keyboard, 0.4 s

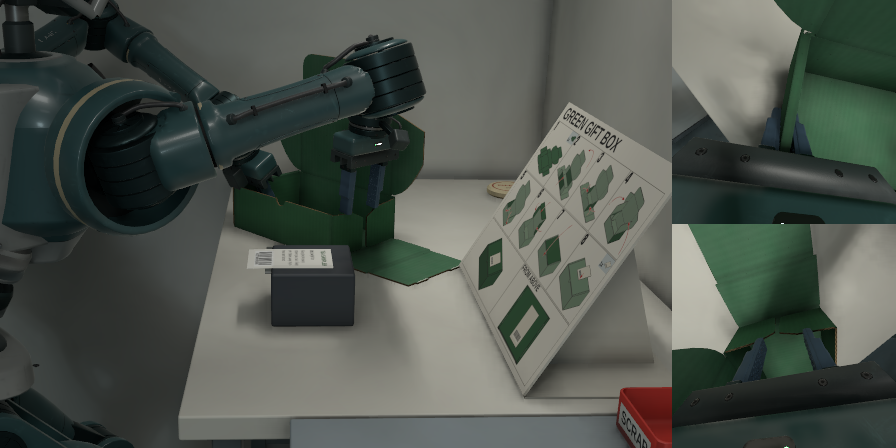R 46 404 1381, -8 99 7, -71 -1 -70, 52. L -115 462 1551, 33 87 36, 71 2 -71, 11. Base. Camera 487, 1 30 95, 100 -2 0

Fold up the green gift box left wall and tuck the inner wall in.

R> a3 r9 s2 i1 q3 l2 x7 L> x11
